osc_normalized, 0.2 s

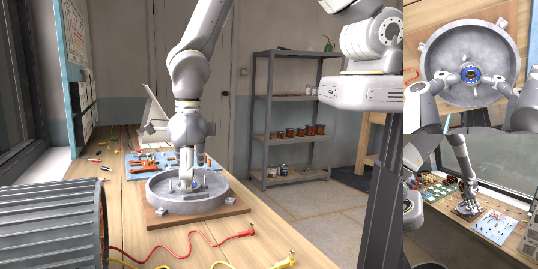R 505 237 33, 1 -1 -100, 23 -97 1, 38, tips 0 -32 159, 30 125 156, 0 30 161, -30 121 160. Base. Camera 339 792 286, 23 -95 -22, -97 -23 0

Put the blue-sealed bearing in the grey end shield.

[0.000, 0.000, 0.000, 0.000, 0.000, 0.000, 0.38, 0.000, -0.010, 0.000, 0.000, 0.000, 0.000, 0.000, 0.010, 0.001, 0.000, 0.002, -0.007, 0.000, 0.000, 0.000]
